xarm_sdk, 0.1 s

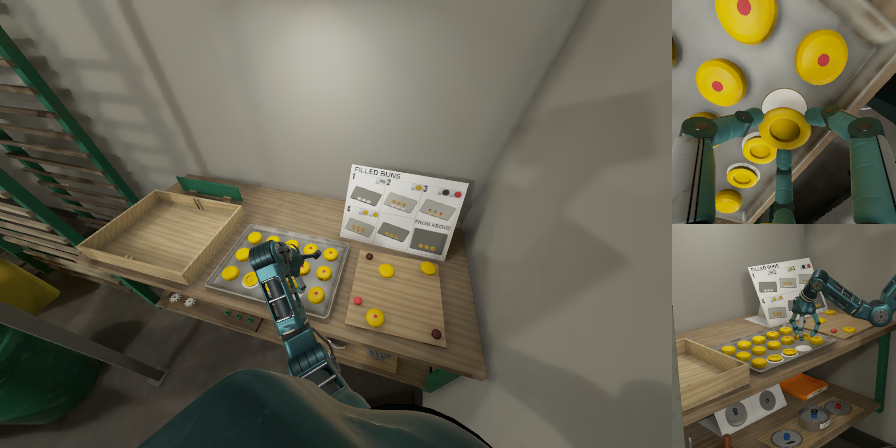R 240 441 860, 0 0 -100, -85 -53 0, 51, tips 0 -33 152, 30 17 152, -29 17 152. Base. Head 47 45. Camera 85 60 1518, 48 52 -71, 74 -68 0
arm.set_servo_cartesian([239.8, 440.8, 860.4, 180.0, 0.0, -58.0])
arm.set_gripper_position(292)
arm.move_thumb(0.0, -33.5, 151.7)
arm.move_index(29.6, 17.1, 151.8)
arm.move_middle(-28.9, 16.7, 151.9)
base.move(0.0, 0.0, 0.0)
head.move(47.4, 45.1)

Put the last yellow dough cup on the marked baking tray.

arm.set_servo_cartesian([239.7, 440.9, 859.3, 180.0, 0.1, -58.0])
arm.set_gripper_position(206)
arm.move_thumb(0.0, -32.1, 151.7)
arm.move_index(27.7, 14.1, 151.6)
arm.move_middle(-27.1, 13.8, 151.7)
base.move(0.1, 0.0, 0.0)
